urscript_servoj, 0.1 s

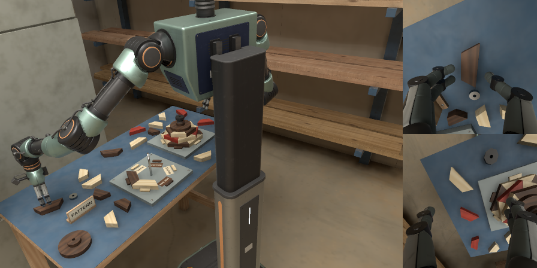R joints -4 19 120 21 -114 -80, 376 -300 183, 0 0 -100, 0 100 0, 126, tips 0 -75 146, 12 74 147, -12 74 147. L joints 0 50 62 54 -72 150, 367 619 67, 1 0 -100, 99 -13 1, 55, tips 0 36 145, 12 -35 147, -12 -35 147. Torso joints 931. Base. Camera -809 688 883, 70 -52 -50, -62 -78 -6
servoj([-0.0732, 0.3375, 2.0893, 0.3697, -1.9860, -1.3907]) # right
rq_move(0) # right
set_thumb([0.000, -0.075, 0.146]) # right
set_index([0.012, 0.074, 0.147]) # right
set_middle([-0.012, 0.074, 0.147]) # right
servoj([-0.0040, 0.8752, 1.0843, 0.9379, -1.2526, 2.6221]) # left
rq_move(145) # left
set_thumb([0.000, 0.036, 0.145]) # left
set_index([0.012, -0.035, 0.147]) # left
set_middle([-0.012, -0.035, 0.147]) # left
set_torso([0.931])
set_base([0.000, 0.000, 0.0000])

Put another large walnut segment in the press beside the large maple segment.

servoj([-0.0723, 0.3371, 2.0883, 0.3693, -1.9862, -1.3911]) # right
servoj([0.0365, 0.8378, 1.0256, 0.8986, -1.2495, 2.5905]) # left
rq_move(144) # left
set_thumb([0.000, 0.037, 0.145]) # left
set_index([0.012, -0.036, 0.147]) # left
set_middle([-0.012, -0.036, 0.147]) # left
set_base([0.000, 0.000, -0.0001])
